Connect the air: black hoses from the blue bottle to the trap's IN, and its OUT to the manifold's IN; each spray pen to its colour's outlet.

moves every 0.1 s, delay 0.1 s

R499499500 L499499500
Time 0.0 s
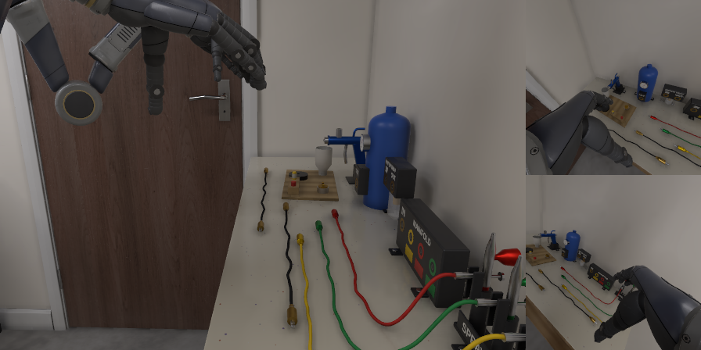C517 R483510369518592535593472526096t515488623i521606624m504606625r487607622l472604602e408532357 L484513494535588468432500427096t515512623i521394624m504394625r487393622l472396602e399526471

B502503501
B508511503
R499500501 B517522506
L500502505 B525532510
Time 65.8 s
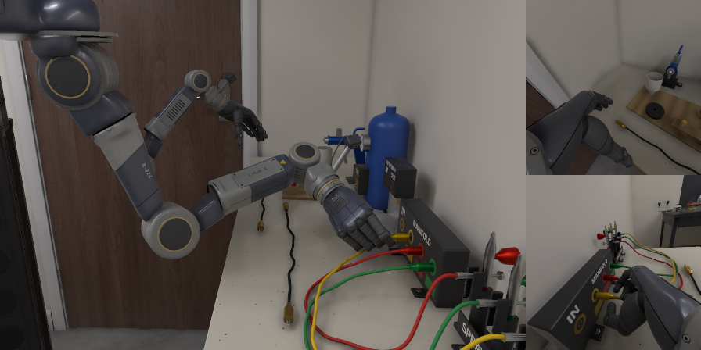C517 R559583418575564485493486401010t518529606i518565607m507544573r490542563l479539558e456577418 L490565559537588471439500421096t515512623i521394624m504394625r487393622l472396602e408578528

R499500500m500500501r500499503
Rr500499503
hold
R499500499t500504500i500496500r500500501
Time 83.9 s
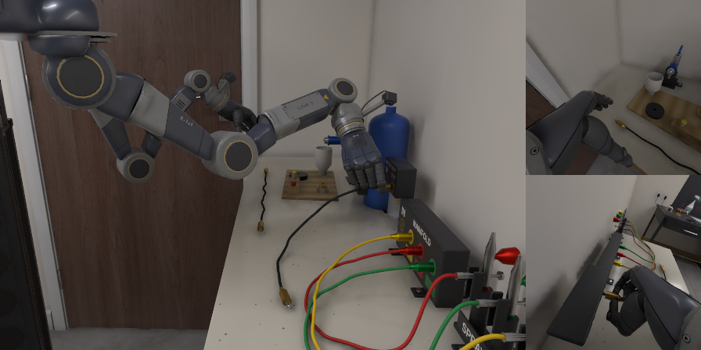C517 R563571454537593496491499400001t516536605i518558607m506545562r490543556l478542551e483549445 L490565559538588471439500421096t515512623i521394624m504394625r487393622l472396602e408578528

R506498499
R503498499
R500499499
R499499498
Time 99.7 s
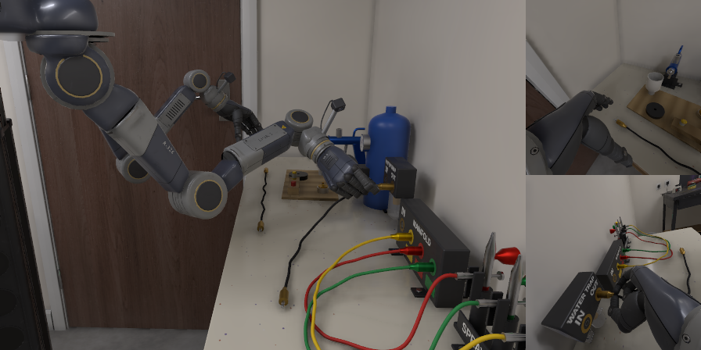C517 R561571455580559493492500400000t517543604i518561607m506545563r489543556l478541551e468567438 L490565559538588471439500421096t515512623i521394624m504394625r487393622l472396602e408578528

hold
hold
R505497499
R499498496
R498498496
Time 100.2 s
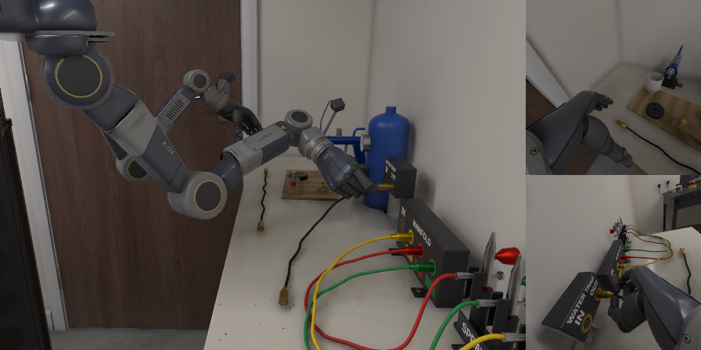C517 R561571455580559494492500400000t517543604i518560607m506545563r489543556l478541551e467568437 L490565559538588471439500421096t515512623i521394624m504394625r487393622l472396602e408578528

hold
hold
hold
hold
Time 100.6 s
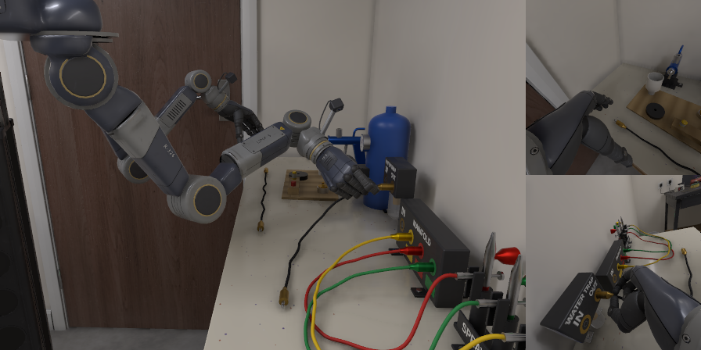C517 R560571454581559495493500400000t517542606i518559608m506545563r489543556l478541551e467569437 L490565559537588471439500421096t515512623i521394624m504394625r487393622l472396602e408578528

hold
R499499499t505523480i507470477m500500501r500500501l500500501
Rt503509491i504483489m500499505r500500503l501499503
R498498499t501491500i500503498m500500507r500498507l501498507
R497495500t500485500i498512499m500499509r500498508l501499505
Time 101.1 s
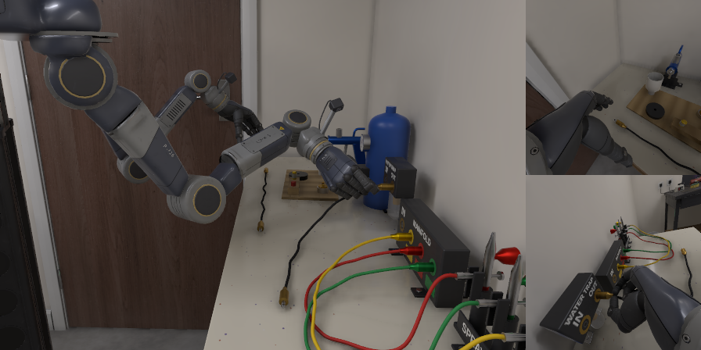C517 R560571454581559495493500400000t517541606i518558608m506545565r490543557l478541552e466569437 L490565559537588471439500421096t515512623i521394624m504394625r487393622l472396602e408578528

R494490500t500484501i498514500r500498507
R491487500500499500500i499509501m500499504l500500502
R488484498500497501500t500497500i500502500
R487482495500495501500
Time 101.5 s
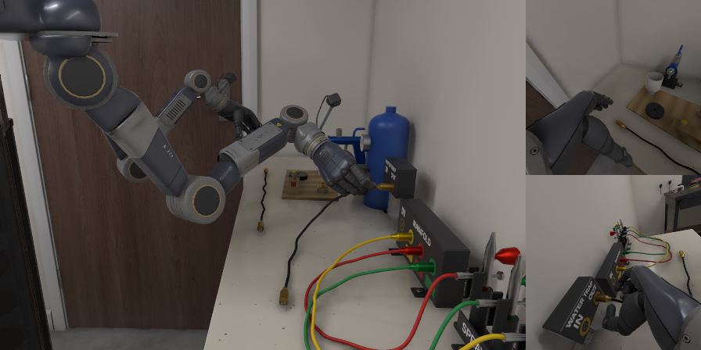C517 R558567454581559495494500400017t517524606i517570607m506544573r490540566l478540557e466569436 L490565559537588471439500421096t515512623i521394624m504394625r487393622l472396602e408578528

R487482491499491501500t500501500i500499500l501500501
R487484488499488501500
R487486486499485502500
R488487484499483502500
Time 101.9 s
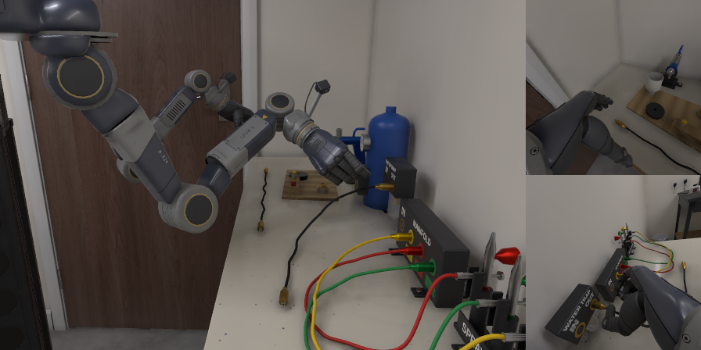C517 R553560451580560505507500400017t517525606i517569607m506543574r490540566l479540559e462573432 L490565559537588471439500421096t515512623i521394624m504394625r487393622l472396602e408578528

R489487483499482502500
R489487484499482501500
R488488484498482501500
R488488484498482502500
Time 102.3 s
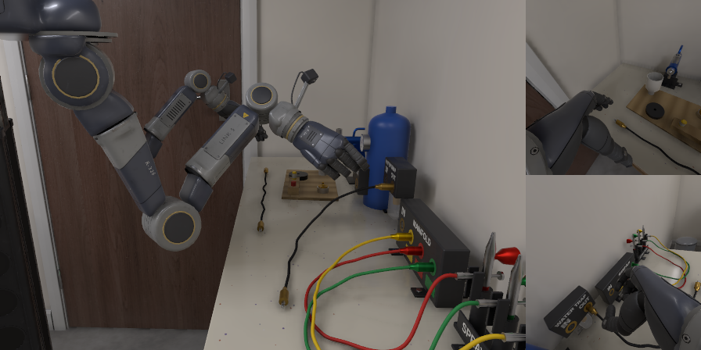C517 R548554445574563525533499406016t517525606i517569607m506543574r490540566l479540559e455577425 L490565559537588471439500421096t515512623i521394624m504394625r487393622l472396602e408578528

R489488484499482502500e494503486
R489488484499482502500
R489488484499482502500
R489487484499482502500
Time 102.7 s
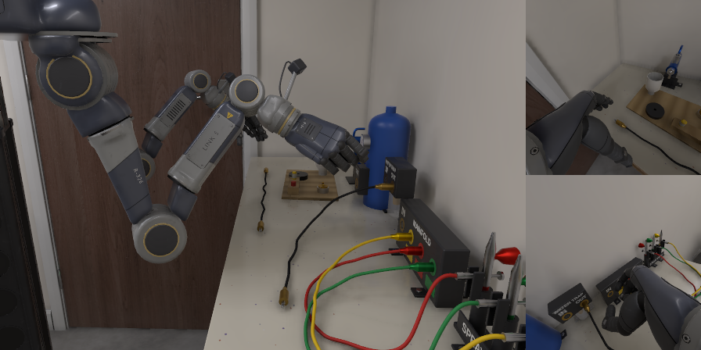C517 R543549439563566542557498418016t517525606i517569607m506543574r490540566l479540559e452579419 L490565559537588471439500421096t515512623i521394624m504394625r487393622l472396602e408578528

R489487484498482502500
R489488485498482502500
R489488485499482502500
R489488485499482502500
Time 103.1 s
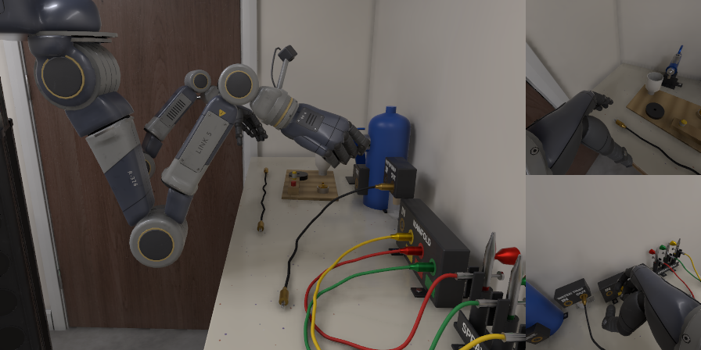C517 R538544433547568556577498437016t517525606i517569607m506543574r490540566l479540559e454578415 L490565559537588471439500421096t515512623i521394624m504394625r487393622l472396602e408578528

R489489487499484502500
R491491490499487502500
R494493493500491501500
R496495495500494500500
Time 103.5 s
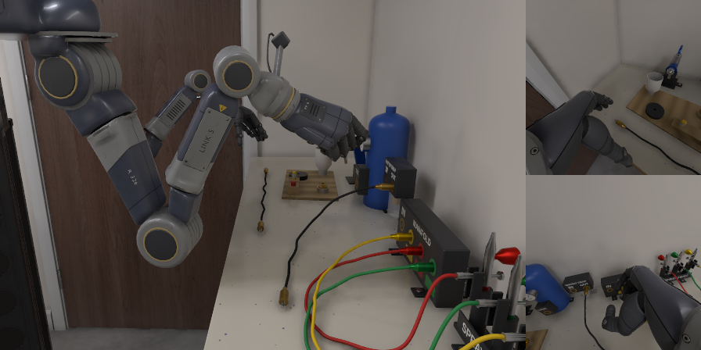C517 R533540427531571564590500456016t517525606i517569607m506543574r490540566l479540559e460575410 L490565559537588471439500421096t515512623i521394624m504394625r487393622l472396602e408578528

R497497498
R498498499500499500500
hold
R499500500
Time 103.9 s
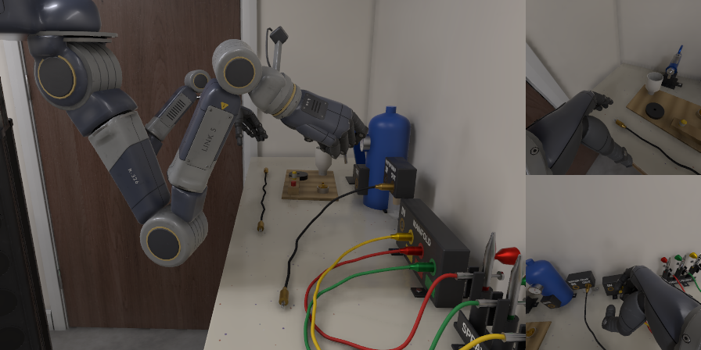C517 R532539426527571565592500462016t517525606i517569607m506543574r490540566l479540559e462574408 L490565559537588471439500421096t515512623i521394624m504394625r487393622l472396602e408578528

hold
hold
R499500501
hold
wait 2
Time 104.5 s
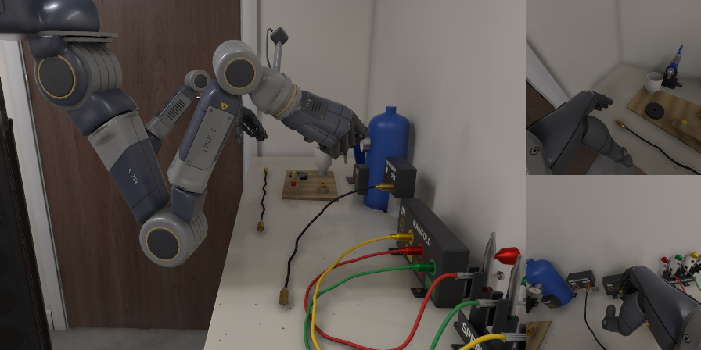C517 R532539426527571565592500462016t517525606i517569607m506543574r490540566l479540559e462574409 L490565559537588471439500421096t515512623i521394624m504394625r487393622l472396602e408578528

B500498496
B501491485
B502481470
B502472455
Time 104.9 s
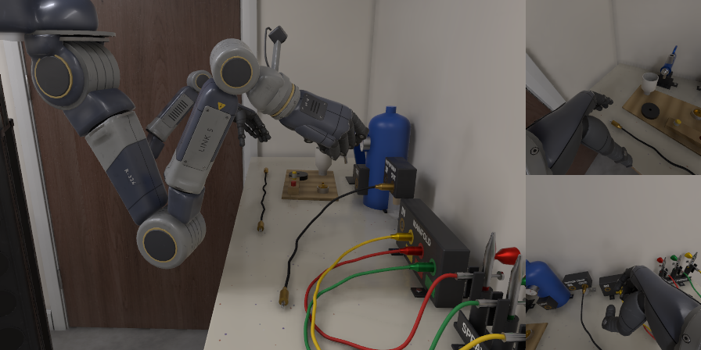C517 R532538421529571564591500459016t517525606i517569607m506543574r490540566l479540559e462574406 L494565554537588469437499423096t515512623i521394624m504394625r487393622l472396602e410578526

B501464444
B501459435
B501457431
B501457430
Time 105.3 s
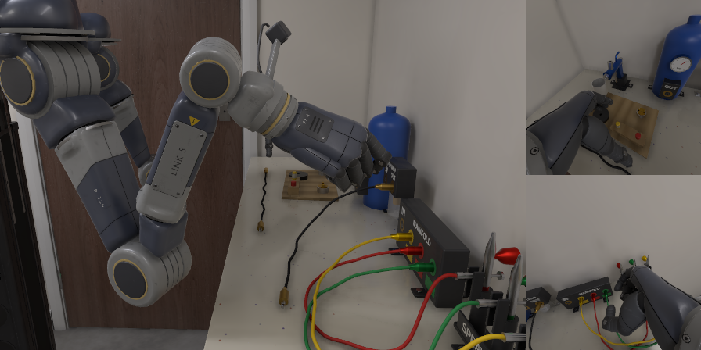C517 R530539380540571558582500443016t517525606i517569607m506543574r490540566l479540559e459574381 L517565518531588464424500435096t515512623i521394624m504394625r487393622l472396602e427578508

B502459434
B502463441
B501470451
B501478464
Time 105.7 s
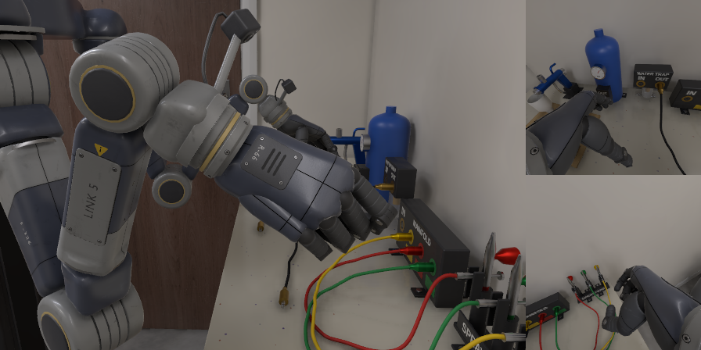C517 R520539337550570550570500429016t517525606i517569607m506543574r490540566l479540559e450574351 L533565475523588459413500451096t515512623i521394624m504394625r487393622l472396602e444578483

B501488480
hold
hold
hold
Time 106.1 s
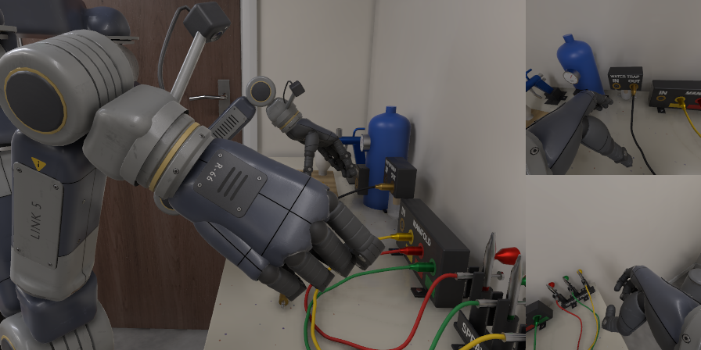C517 R516539327553570547566500425016t517525606i517569607m506543574r490540566l479540559e445574342 L536565464521588458411500455096t515512623i521394624m504394625r487393622l472396602e449578473

R499500499
hold
hold
hold
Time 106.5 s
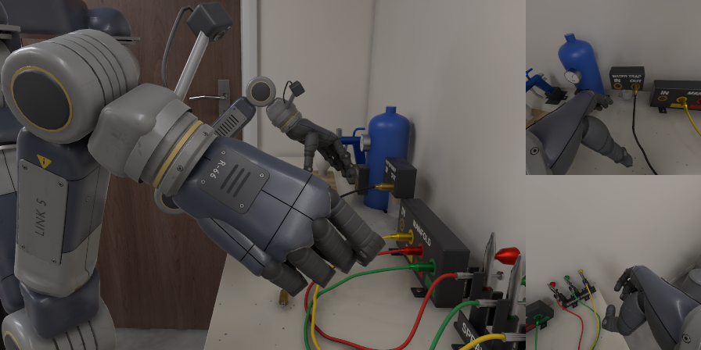C517 R516539327553571547566500425016t517525606i517569607m506543574r490540566l479540559e445574342 L536565464521588458411500455096t515512623i521394624m504394625r487393622l472396602e449578473

hold
hold
Li499500500m500505500r500501500
Li497500500m500529496r500518501l500505503
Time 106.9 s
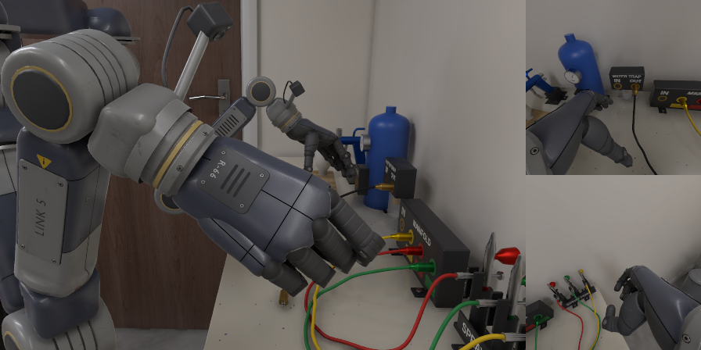C517 R516539327553571547566500425016t517525606i517569607m506543574r490540566l479540559e445574342 L536565465521588457411500455096t515512623i521394624m504394625r487393622l472396602e449578473

Li496500500m501553477r501547490l503533506
Li495500500m502551460r502562461l507560489
Lm502529456r502542450l507556460
Lm501510473r501516459l502527455
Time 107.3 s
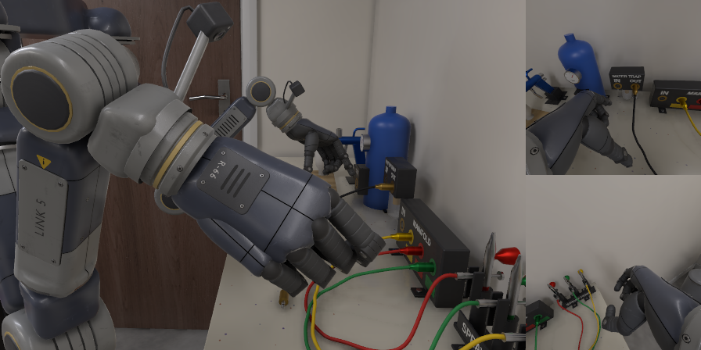C517 R516539327553571547566500425016t517525606i517569607m506543574r490540566l479540559e445574342 L536565465521588457411500455073t515512623i516395624m505452593r489454596l477447600e449578473

Ll501505473
Lm500501497
Lr501500498l501500498
L499500499t500496501i500509502l500499496
L497501495500501500500t500488502i500517499r500500499
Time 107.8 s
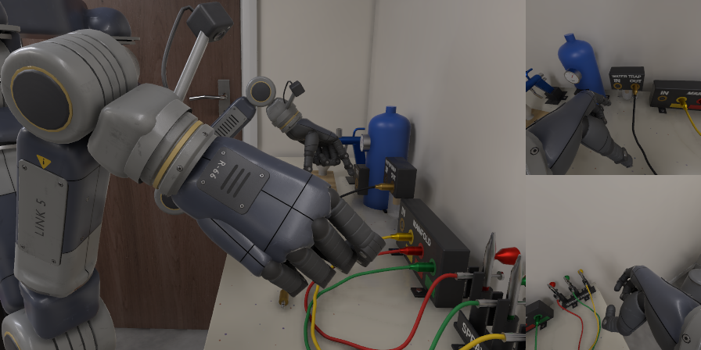C517 R516539327553571547566500425016t517525606i517569607m506543574r490540566l479540559e445574342 L536565465521588457411500455071t515512623i515395624m506457575r490460567l479462563e449578473

L494503489500503500500t500488501i500516497
L491505481499505500500t500489499i500512489
L488507472499506499500t500491493i501512484
L485508464499508499500t500489487i501510488
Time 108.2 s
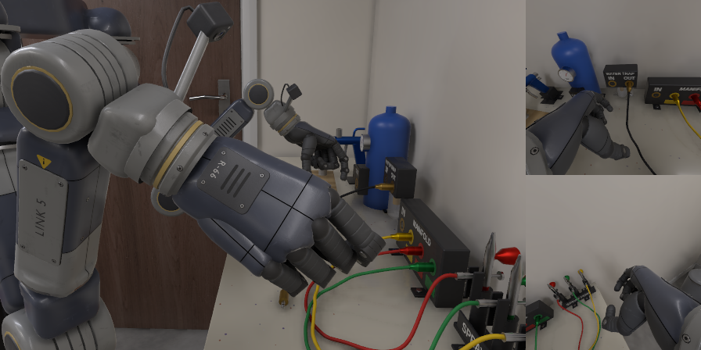C517 R516539327553571547566500425016t517525606i517569607m506543574r490540566l479540559e445574342 L534566460519588456409499459048t515499624i515415620m506457575r490460566l478461560e447579472

L482509458498510500500t500489484i501510494
L481507455498511500500t501488488i501508498
L480505454498511500500t501488494i501505499
L480503453498511499500t500493498i501507497m500500499r500500499l501500499
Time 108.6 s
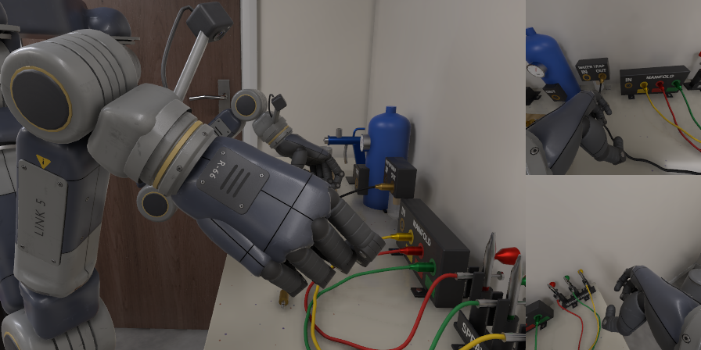C517 R516539327553571547566500425016t517525606i517569607m506543574r490540566l479540559e445574342 L527570442513587452404499472026t516484608i517429608m506457575r490460566l478461559e440581470

L481504453498510499500t500500499i500501500m500499500r501500500l501500500
L481507455498510500500t501500500r501500500
L481511457498511500500t501499500r500500501
L482516459498511500500t500497500r499500500
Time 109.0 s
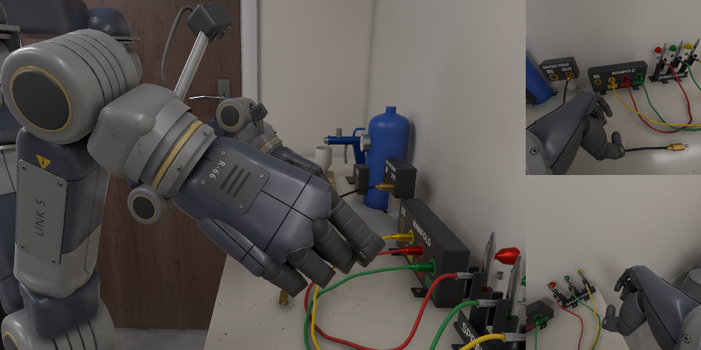C517 R516539327553571547566500425016t517525606i517569607m506543574r490540566l479540559e445574342 L519572421506586449401500488019t517479606i517432607m506456574r491460566l479461559e436582468

L484519461498510500500t501490497i502510496m500501498r499500498l500500499
L486520467499509500500t500499500i500500501m500501500r499500500l500501500
L488519474499508499500r500500501l500500501
L491515482499505499500m500500501r500500501l500500501
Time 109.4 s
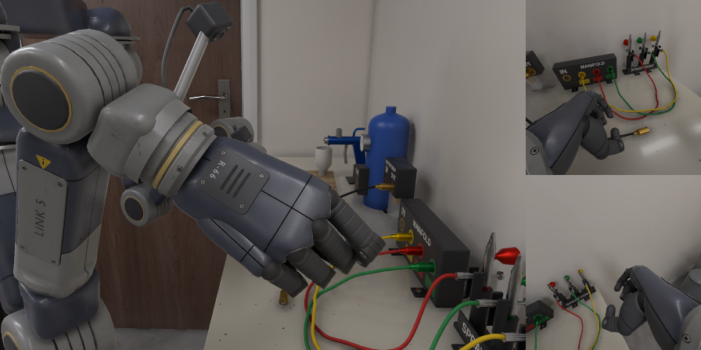C517 R516539327553571547566500425016t517525606i517569607m506543574r490540566l479540559e445574342 L512580404498585447400499503010t518472605i518436606m506457573r490460565l479461559e433583468

L494509489499503500500
L497504495
hold
hold
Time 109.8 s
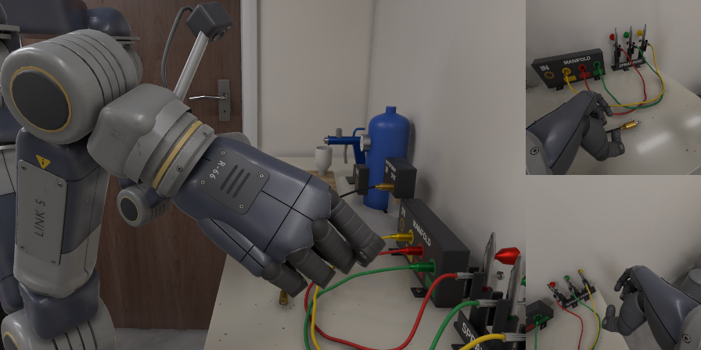C517 R516539327553571547566500425016t517525606i517569607m506543574r490540566l479540559e445574342 L509585398495584446400500509016t517475606i517431608m506457574r490460566l478461560e431583468

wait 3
L499499501
hold
L499499501
hold
L499499501
hold
L499503496501501499500
L498508490504501499500
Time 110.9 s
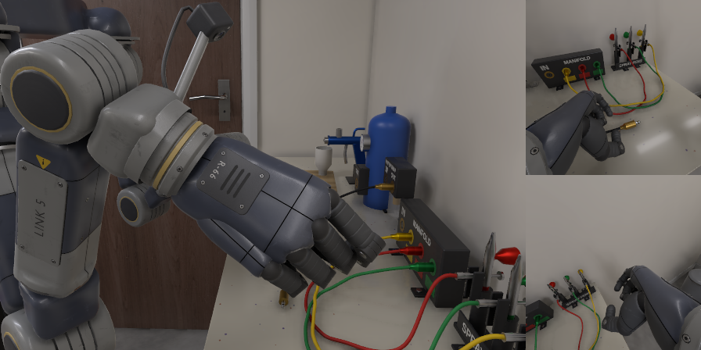C517 R516539327553571547566500425016t517525606i517569607m506543574r490540566l479540559e445574342 L509585398495584446400500509016t517475606i517431608m506457574r490460566l478461560e431583468

L497513484506500499500
L498516481507500499500i500500499
L498516485506501499500
L498514492
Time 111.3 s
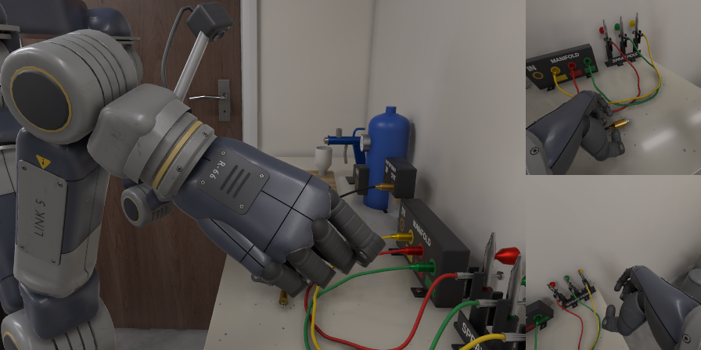C517 R516539327553571547566500425016t517525606i517569607m506543574r490540566l479540559e445574342 L509592390496589454400500510016t517475606i517431608m506457574r490460566l478461560e433582466

L499509497501500500500
L499506500
hold
Li500499501
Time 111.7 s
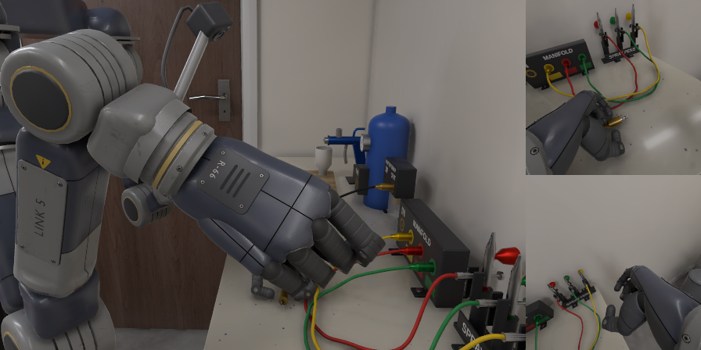C517 R516539327553571547566500425016t517525606i517569607m506543574r490540566l479540559e445574342 L509595389496590456401500510016t517475606i517432607m506457574r490460566l478461560e434582466

hold
hold
Lt500495500i500505500
hold
hold
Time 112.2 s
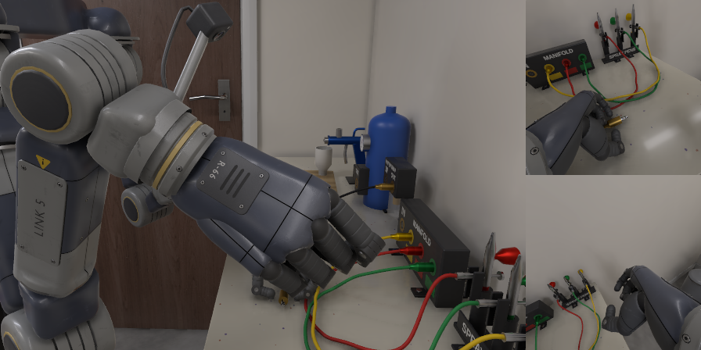C517 R516539327553571547566500425016t517525606i517569607m506543574r490540566l479540559e445574342 L509595389496590456400501510013t517473606i517433608m506457574r490460566l478461560e434582466

Lt500498500i501505500
Li501505500
Lt500498500i500501499
Lt500497500
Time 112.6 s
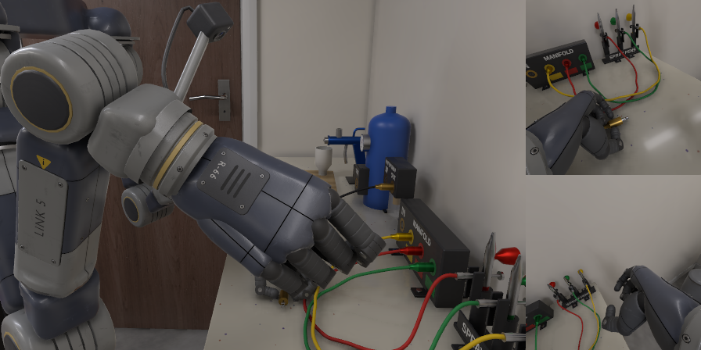C517 R516539327553571547566500425016t517525606i517569607m506543574r490540566l479540559e445574342 L509595389496590456400501510009t517470606i518435609m506457574r490460566l478461560e434582466

hold
Lt500497500
hold
Lt501500500i500500501
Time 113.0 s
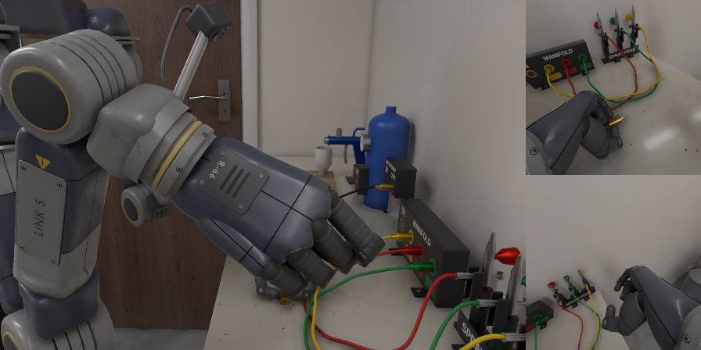C517 R516539327553571547566500425016t517525606i517569607m506543574r490540566l479540559e445574342 L509595389496590456401501510006t517467606i517434607m506457574r490460566l478461560e434582466

Lt501495497i501507497m500500499r500500499l500500499
Lt502484491i503518491m500500497r500500497l501500497
Lt504474482i506526482m500500497
Lt504474482i506525482m500500497r500500497l501499497
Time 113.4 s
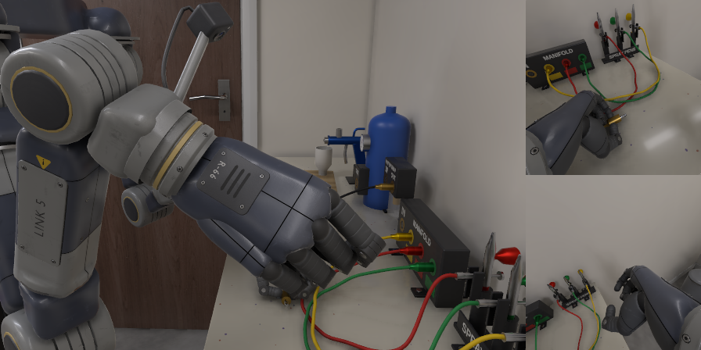C517 R516539327553571547566500425016t517525606i517569607m506543574r490540566l479540559e445574342 L509595389496590456401501510000t518463604i518439606m506457572r490460564l479461558e434582466

Lm500500497r500500497l501500497
Li506525483m500500497r500500497l501500498
Lt504475481i506526482m500500497r500500497l500500498
Lm500500497r500499497l500500498
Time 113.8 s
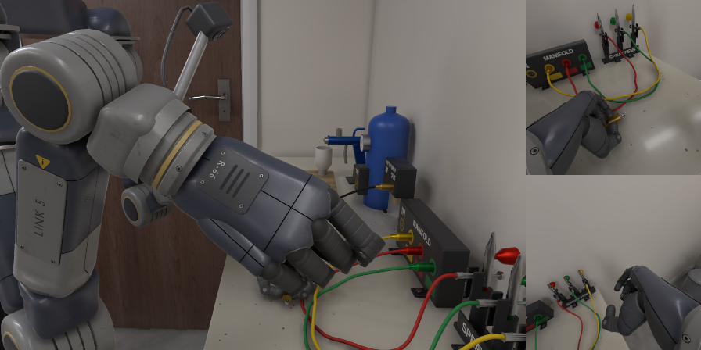C517 R516539327553571547566500425016t517525606i517569607m506543574r490540566l479540559e445574342 L509595389496590456401501510000t519461605i518438606m506457568r490460561l479461555e434582466

Lt504475480i507527481m500500497l500500498
L499501500
L499500500i507528480m500499498r500499498l500499498
L499499501
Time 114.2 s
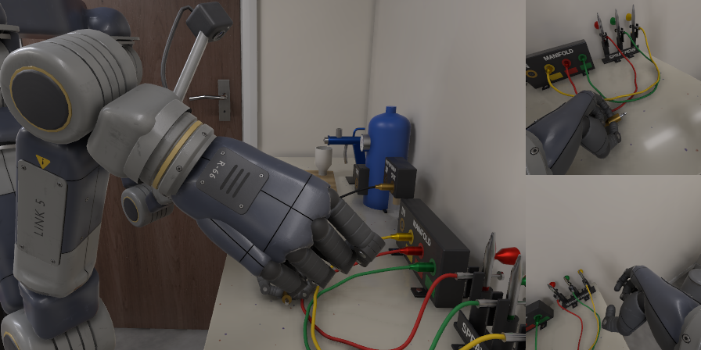C517 R516539327553571547566500425016t517525606i517569607m506543574r490540566l479540559e445574342 L509595389496590456400501510000t519460605i518438607m506457565r490460558l479460553e434582466

L499497501
L499493501499499500500t504475479m500499499r500499499l500499499
L499489501499497500500
L499484502499494501500
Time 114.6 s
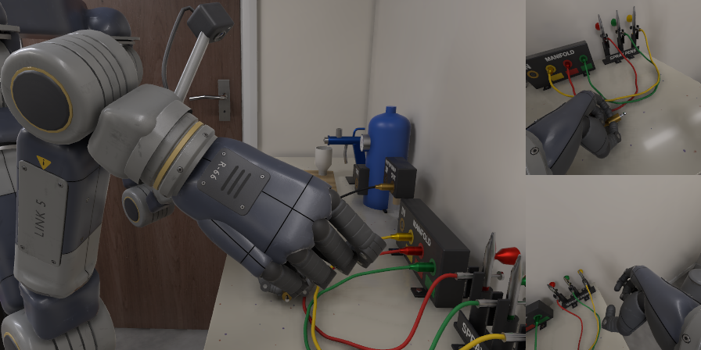C517 R516539327553571547566500425016t517525606i517569607m506543574r490540566l479540559e445574342 L509593389496589455400500509000t519460605i518438607m506455563r490458556l478459551e434582466

L500481503499491502500i507529479r499499499l500499500
L503480506499487503500
L507479510499484503500
L510480514498483503500
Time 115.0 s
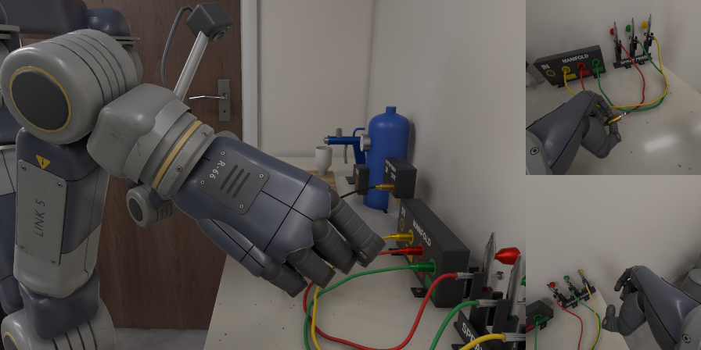C517 R516539327553571547566500425016t517525606i517569607m506543574r490540566l479540559e445574342 L510585391501589454400497493000t519460605i518438607m506455563r490457556l478458551e437581463

L513481518498482504500
L515484520498482504500
L516487521499482504500
L517491523499482504500
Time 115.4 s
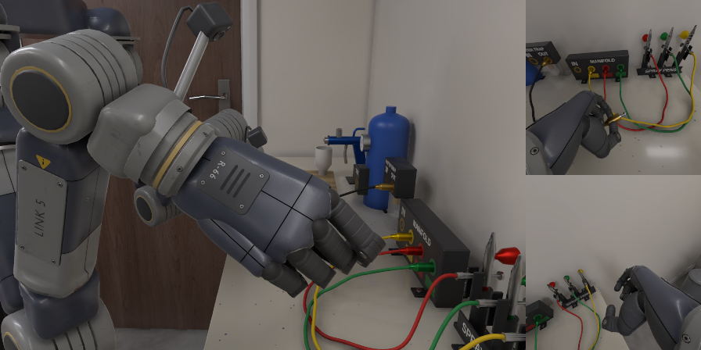C517 R516539327553571547566500425016t517525606i517569607m506543574r490540566l479540559e445574342 L516578398509587452406491466000t519460605i518438607m506455563r489457556l478458551e443579460

L518494524498482504500
L519497524498482503500
L519499524499481503500
L519499525499481504500
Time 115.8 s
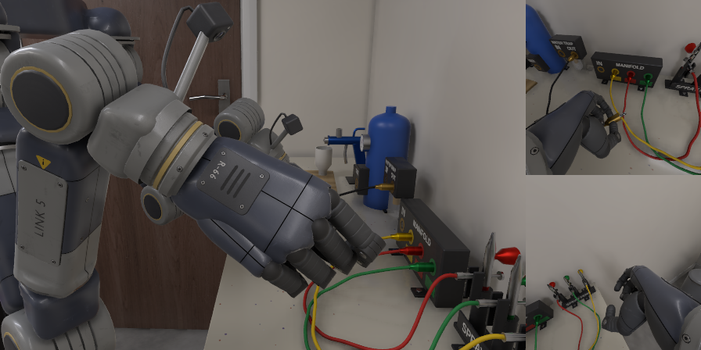C517 R516539327553571547566500425016t517525606i517569607m506543574r490540566l479540559e445574342 L525576409517587453420485442000t519460605i518438607m506455563r489457556l478458551e448577457

L519500525499482504500
L520501525499482503500
L519502524498482503500
L518504524498482504500
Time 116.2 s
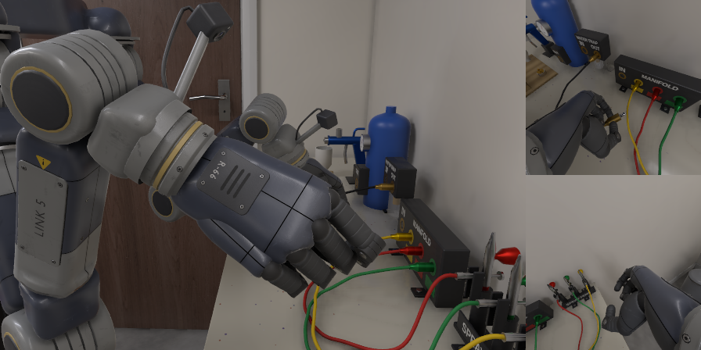C517 R516539327553571547566500425016t517525606i517569607m506543574r490540566l479540559e445574342 L534576419524587458440479423000t519460605i518438607m506455563r489457556l478458551e453574455

L518505523498482504500
L518506520499482503500
L518507517499482503500
L516507512498482504500
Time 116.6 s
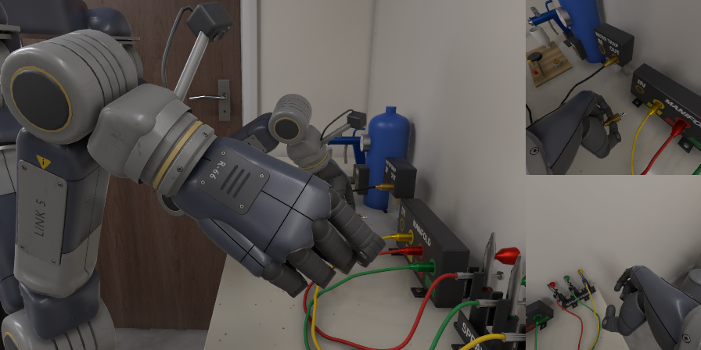C517 R516539327553571547566500425016t517525606i517569607m506543574r490540566l479540559e445574342 L543579429530588463464474410000t519460605i518438607m506455563r489457556l478458551e458571454

L515507507498482504500
L513506503499483503500
L511505501499485502500
L508503500499488502500
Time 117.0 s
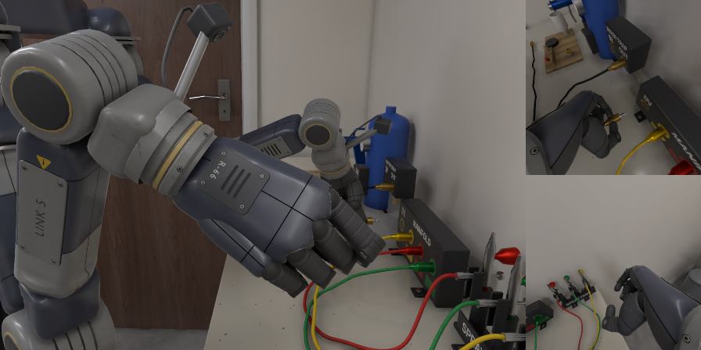C517 R516539327553571547566500425016t517525606i517569607m506543574r490540566l479540559e445574342 L549582431535589469491471405000t519460605i518438607m506455563r489457556l478458551e464565450

L505502500499492501500
L503501501499496501500
hold
hold
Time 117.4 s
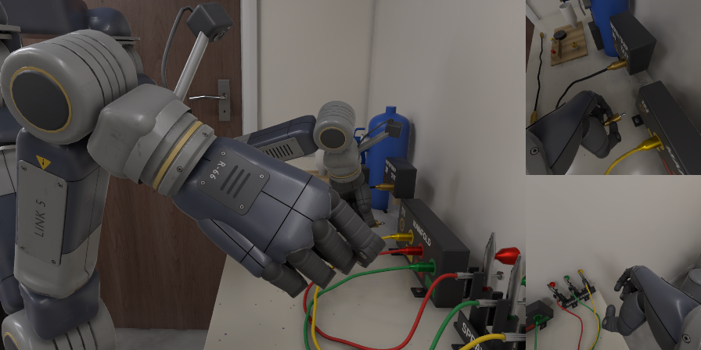C517 R516539327553571547566500425016t517525606i517569607m506543574r490540566l479540559e445574342 L552583431536589472501469405000t519460605i518438607m506455563r489457556l478458551e468561447

hold
L502499500500502501500
L505499500500504502500
L510498500500506503500
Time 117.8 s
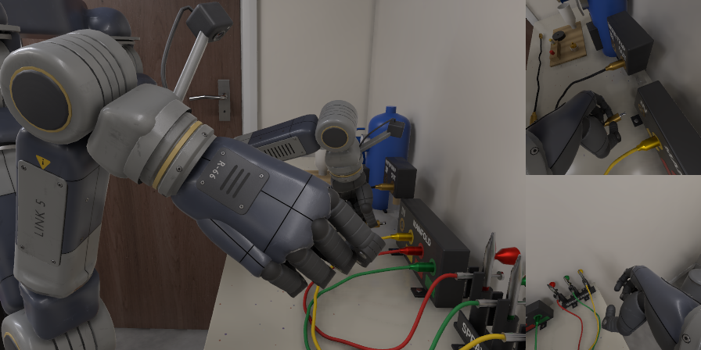C517 R516539327553571547566500425016t517525606i517569607m506543574r490540566l479540559e445574342 L552583431535589471500469405000t519460605i518438607m506455563r489457556l478458551e468561447

L512498500499507504500
L513498500499507504500
L512498500500506504500
L509498500500504502500
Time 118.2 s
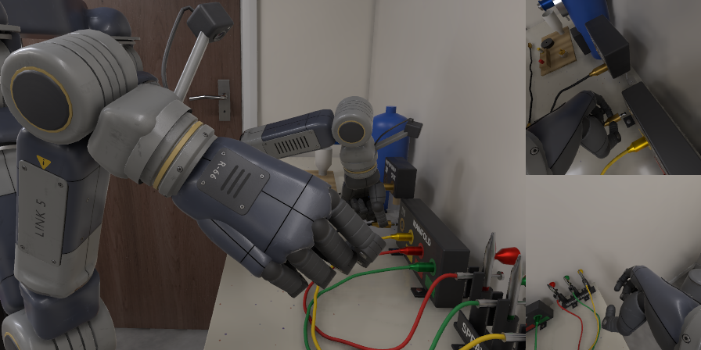C517 R516539327553571547566500425016t517525606i517569607m506543574r490540566l479540559e445574342 L558583431526591468492469405000t519460605i518438607m506455563r489457556l478458551e473556447

L506499500
L504499501
L503499501
L503499501
